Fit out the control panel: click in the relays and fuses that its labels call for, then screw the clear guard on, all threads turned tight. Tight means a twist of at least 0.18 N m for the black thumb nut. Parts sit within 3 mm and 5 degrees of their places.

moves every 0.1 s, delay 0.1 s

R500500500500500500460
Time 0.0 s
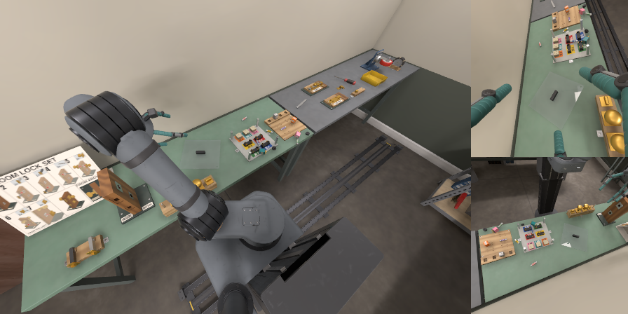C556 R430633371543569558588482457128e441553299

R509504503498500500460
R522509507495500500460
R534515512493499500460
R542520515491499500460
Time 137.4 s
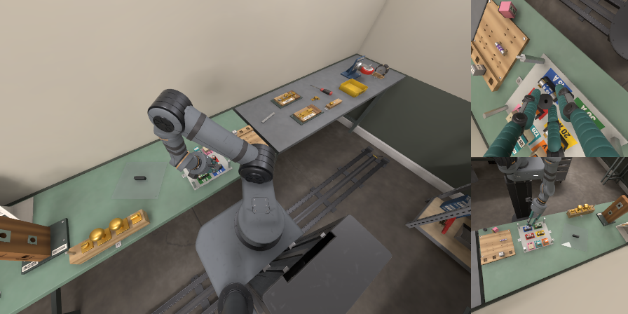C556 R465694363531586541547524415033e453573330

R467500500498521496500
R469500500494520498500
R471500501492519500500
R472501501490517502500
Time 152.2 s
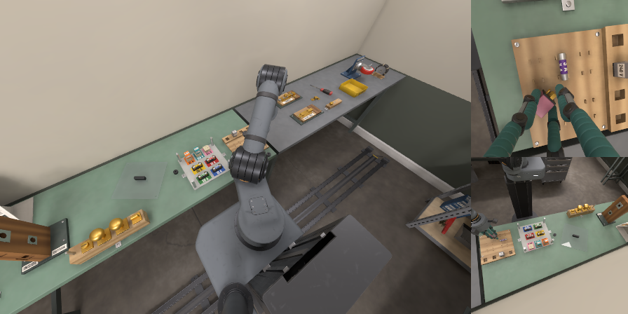C556 R522703406482598506409481537033e527578376

R500500500
hold
hold
hold
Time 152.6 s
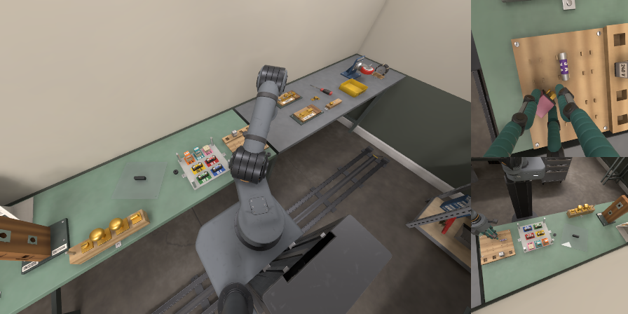C556 R522704406482598506409481537033e527579376

hold
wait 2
R500500501500500500510
R500500501500500500508
R500500500
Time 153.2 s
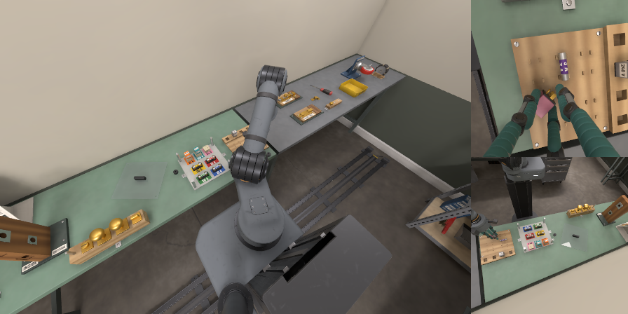C556 R522704406482598506409481537035e527579376

hold
hold
hold
R502486499500500501500
R504473498501501503506
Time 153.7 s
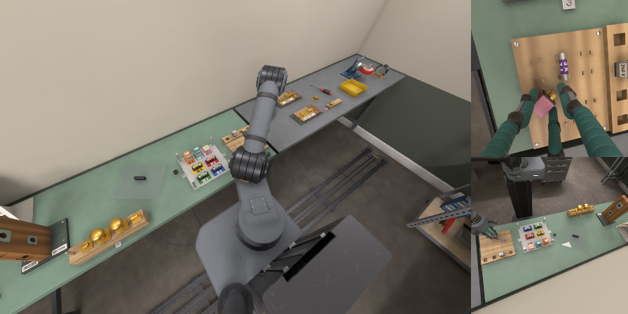C556 R522704406482598506409481537041e527579376

R508473496502503509500
R512481494503504516500
R516489495505505519500
R516494496505505519500
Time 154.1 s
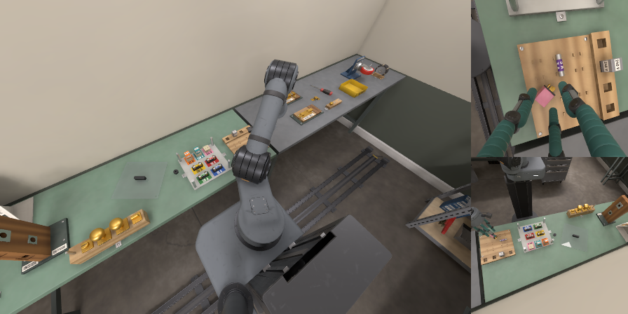C556 R526694404470595510413469539047e535572371

R514496495505505519500
R514497495505505519500
R515499495505505519500
R514502495505504518500
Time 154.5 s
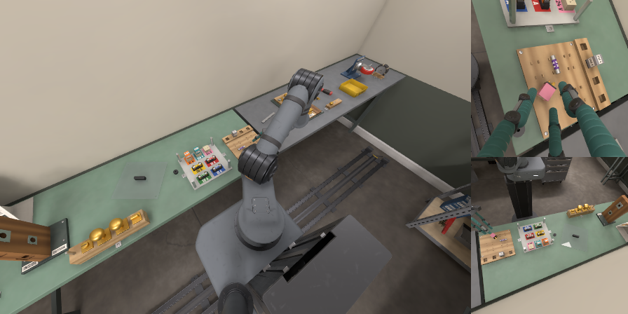C556 R532691402446582520429443541047e555579366

R508508497504504514500
R502513499503503510500
R499510500501501505500
hold
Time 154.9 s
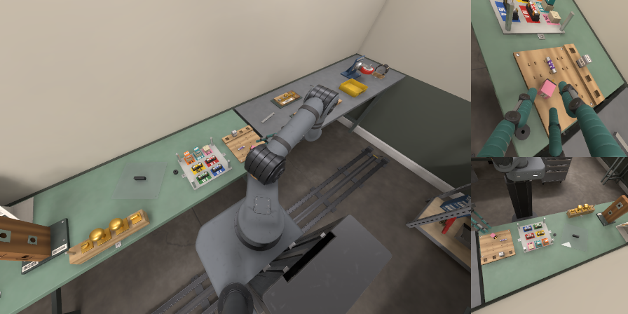C556 R536695400431567528445427541047e570591364

R500500500500501500500
hold
hold
R493507503500499500500
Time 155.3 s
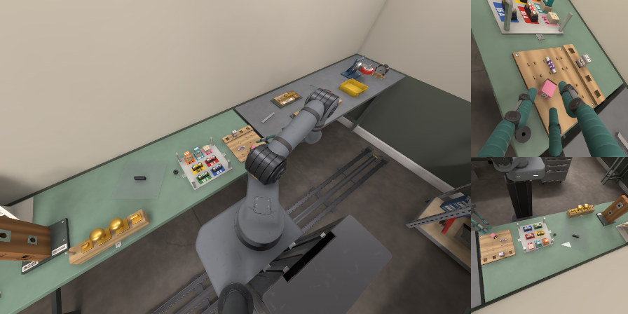C556 R536695401430566528447426541047e571593364

R486514507501498500500
R484516508
R486513506
R490510505
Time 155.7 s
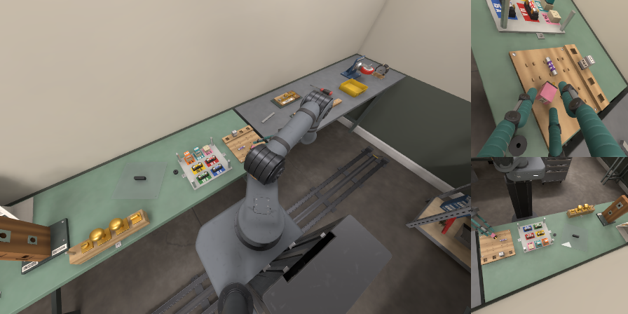C556 R531700403430565527446425539047e568597367

R493507503
R496504502
hold
hold
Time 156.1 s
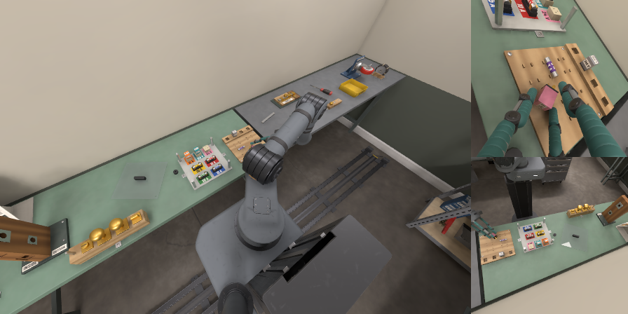C556 R528703404430566528446425539046e566600369

R498501500
hold
R498501500500500501491
hold
hold
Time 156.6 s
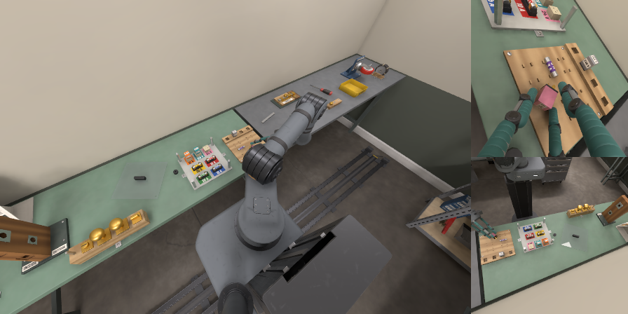C556 R528703405430565529446425539043e566600369

R499501501
R501500500500499500462
R500500499
hold
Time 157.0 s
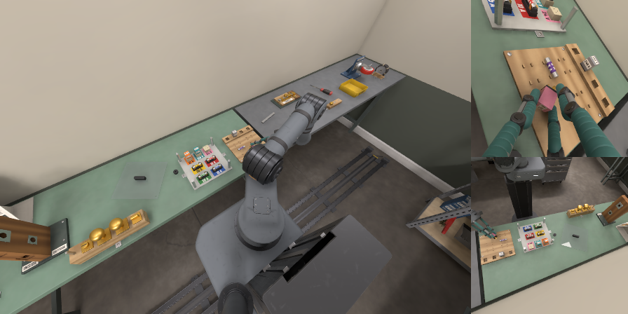C556 R528704404429565528446425539035e566600369

hold
hold
R501500500
hold
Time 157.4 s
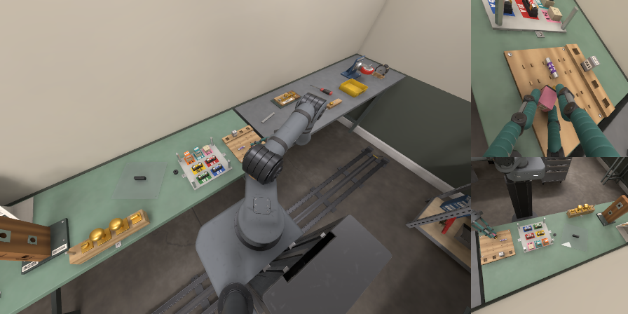C556 R527704404429565528446425539034e566600369

hold
hold
R500497500
R500495500
R500492500
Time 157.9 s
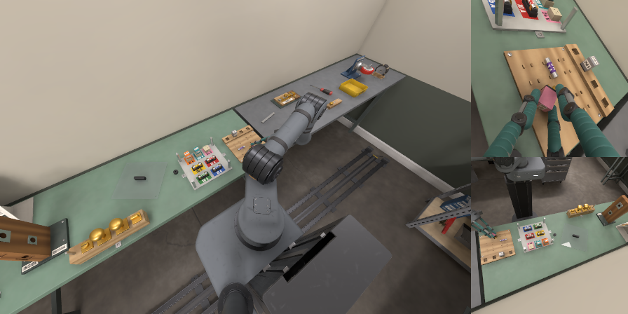C556 R528703404430565528446425539034e566600369

R499491500
R500494500
hold
hold
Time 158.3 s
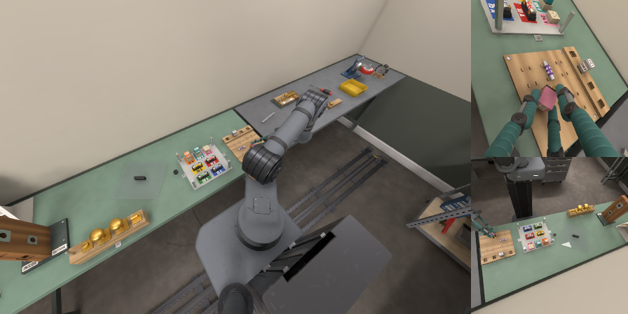C556 R528700404430565528446425539034e565597368

hold
hold
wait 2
R492495500493505501500
R483490500485510502500
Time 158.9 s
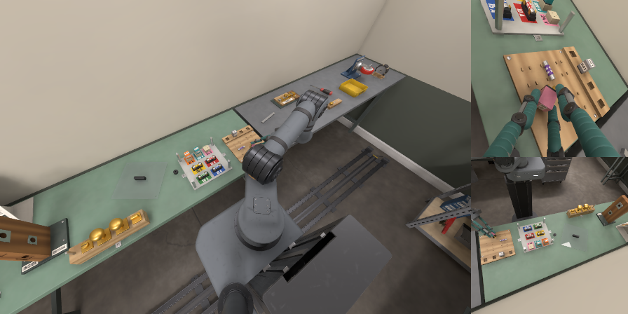C556 R528700404429565528446425539034e565597368

R472492501477514503500
R466496501471517504500
R463497501468519504500
R464497501468520503500
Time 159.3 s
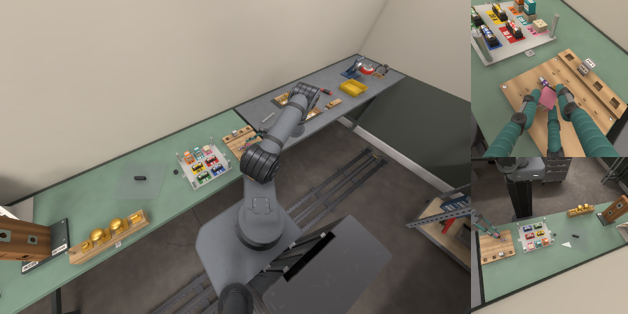C556 R517697405431570520461441571034e555591373

R464497501468520501500
R463497501469520500500
R463498502469520499500
R464498501469521498500
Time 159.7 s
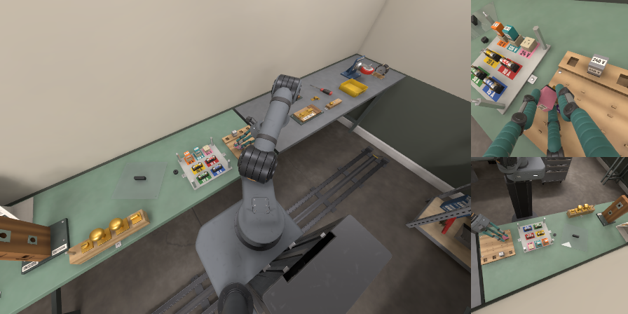C556 R500696405433574505488483598034e540588379

R464497501469521496500
R464497501470521495500
R463497501470522493500
R463497501470522492500
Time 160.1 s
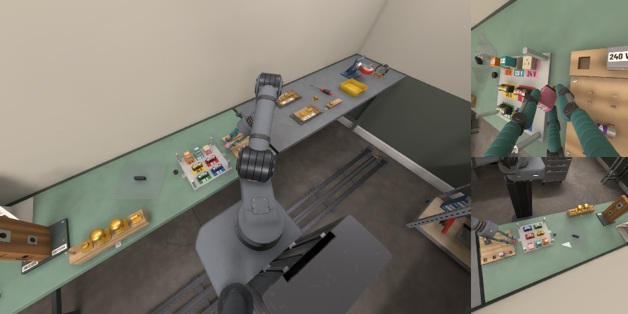C556 R484695406437577490519528594034e525588383

R464497502471522491500
R464497502471522490500
R465497501472521488500
R466498501474519488500
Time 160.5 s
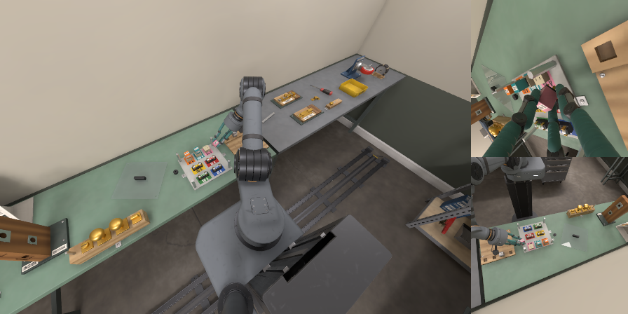C556 R468693407441577475552559562034e511593385

R473502500480516490500
R482507500486511493500
R492505501493506497500
R498502501498502499500
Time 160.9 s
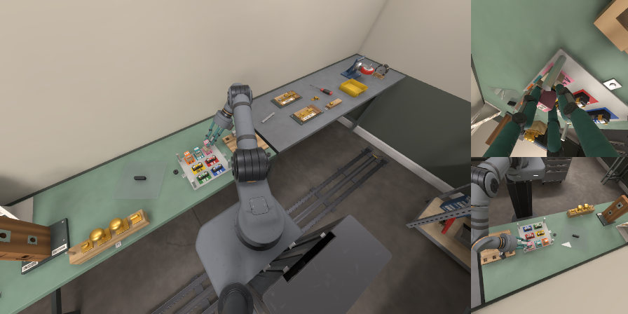C556 R457694407447576463572564528034e501603387

hold
hold
hold
hold
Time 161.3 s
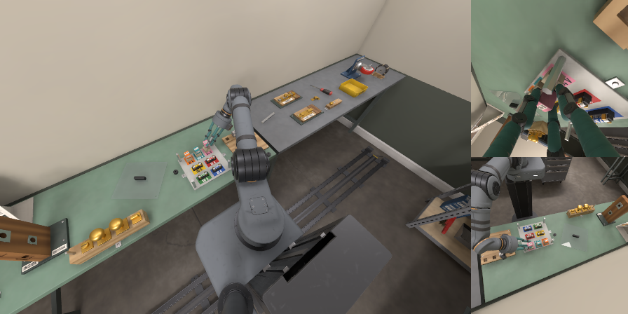C556 R456695407447576463573564525034e500604387

hold
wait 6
R498501500
R496502499
R496503499
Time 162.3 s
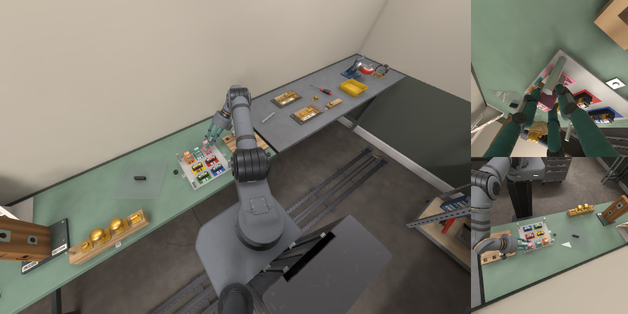C556 R455695407447576463573564525034e500605387

R498503500
R499503501
R500504501
R500505500
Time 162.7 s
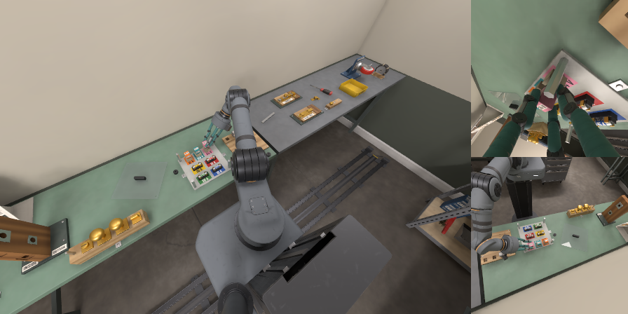C556 R454696407447576463573564525034e499606387

R500505500
R500505500
R500506500
R500508500
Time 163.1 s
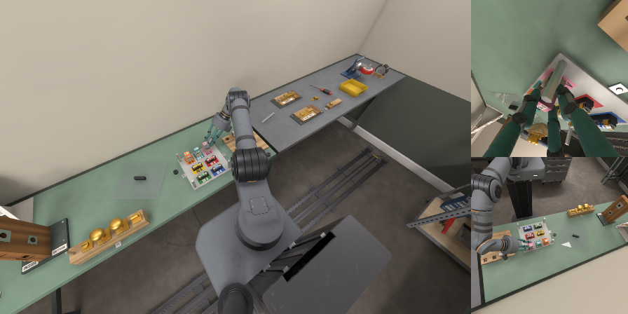C556 R454698407446576463573564525034e499608387

R500509500
R500510500
R499512500
R499514500
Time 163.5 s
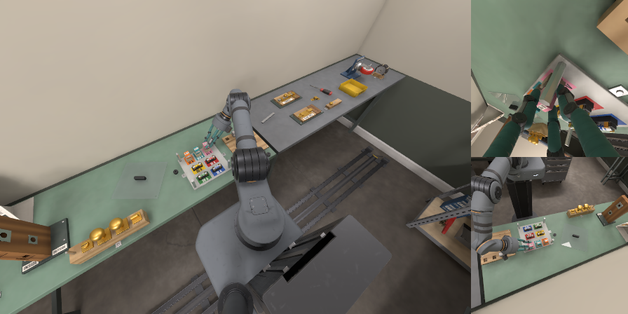C556 R454699407445575463572565525034e499610388

R499515500
R500515500
R500516500
R500517500
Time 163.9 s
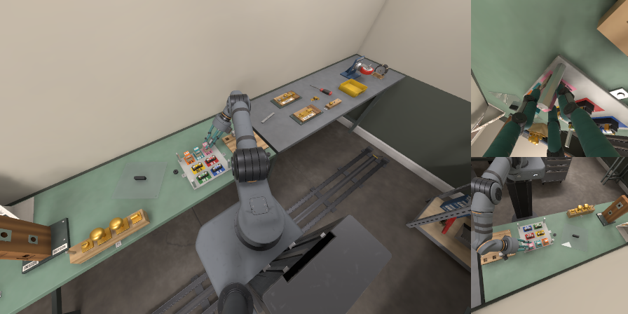C556 R454700408444574463571566524034e499612388

hold
hold
R500510500
R500504500
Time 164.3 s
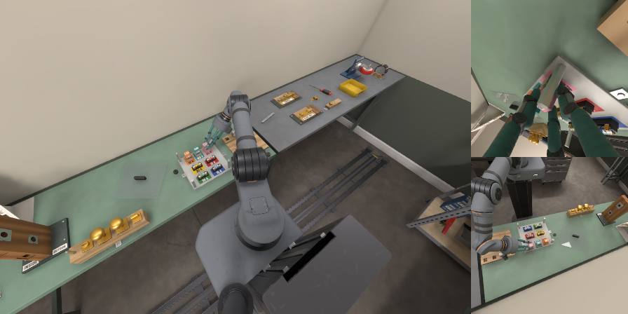C556 R454700408444574463571566524034e500613388

R500501500
R500499500500499497500
R500498500
hold
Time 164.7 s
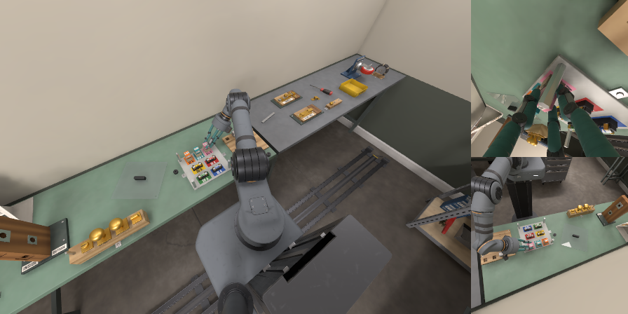C556 R455700407446576463572564525033e500610387

hold
R500500500500500500500
hold
hold
hold
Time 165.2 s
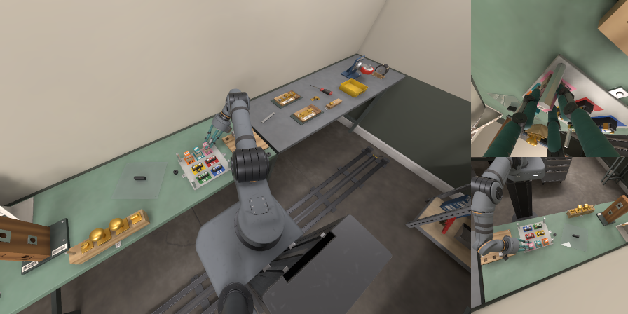C556 R455700407446576462573564525033e499610387

R500500500500500500510
R500500500500500500508
hold
hold
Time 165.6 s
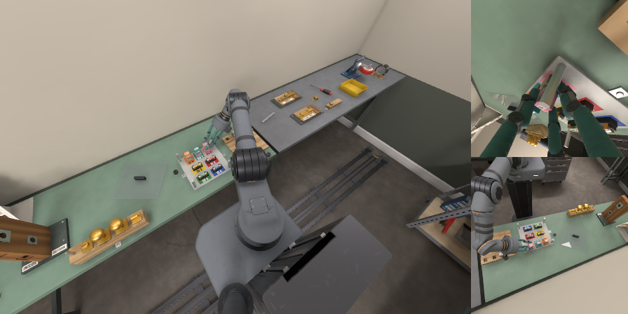C556 R454700407446576463573564525042e499610387

hold
hold
R504486502
R507473504500500500505
R503466497502497500500
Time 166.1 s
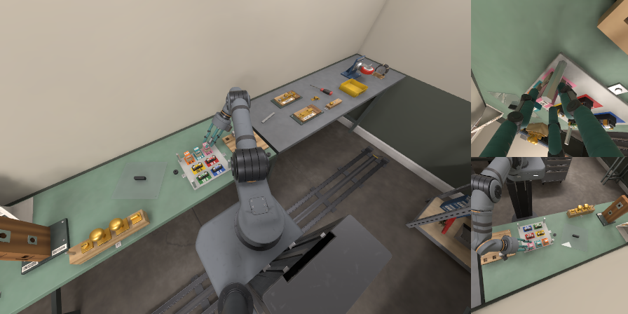C556 R456696407446576463573564525041e500608387

R494467486505494500500
R481474474508491500500
R471484466509488500500
R464491465510487500500
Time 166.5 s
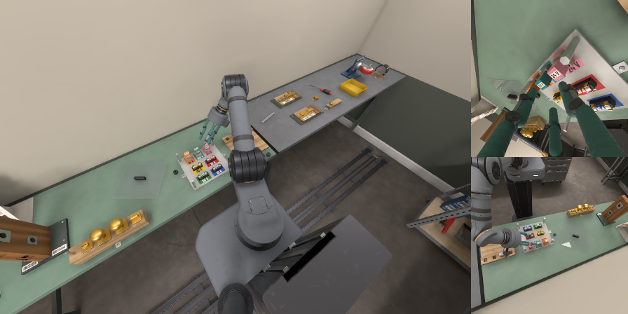C556 R451683400450579465569561539046e496589383

R462496468511487500500
R460499469512486500500
R458501471512486500500
R458502472511486500500
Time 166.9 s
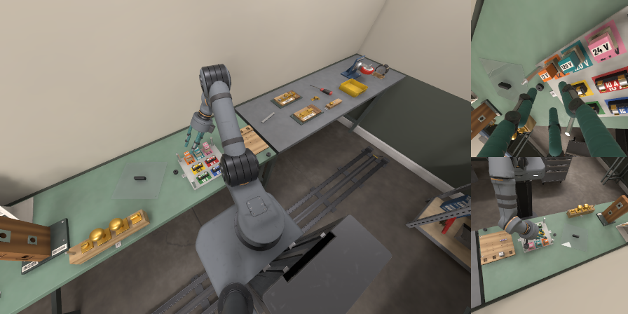C556 R433682386456585470559552562047e480576372

R458502473511486500500
R458503473512487500500
R457503473512487501500
R457502473512487501500
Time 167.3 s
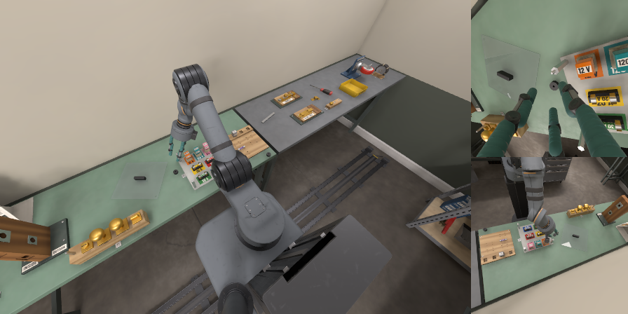C556 R414683374462590477544539581046e464571361

R458502473512487500500
R457503474512487500500
R456504475512487501500
R456506477512487501500
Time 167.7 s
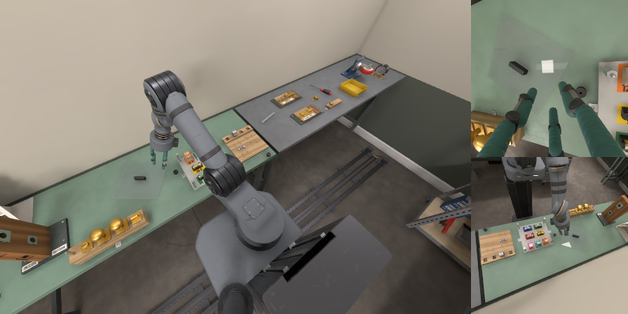C556 R395684362465593487526523594047e448569348

R455509479512487501500
R454513484511488501500
R455517489510489501500
R464518494508492501500
